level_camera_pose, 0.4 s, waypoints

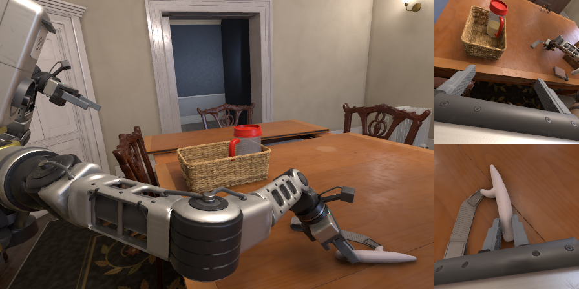R 273 400 468, 62 78 -11, -17 0 -98, 20. L -422 60 811, 83 56 6, 16 -15 -98, 110. Camera 506, -2 26 97, 100 7 0
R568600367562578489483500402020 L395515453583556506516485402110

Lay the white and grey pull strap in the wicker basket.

R568586367562578489482500402000
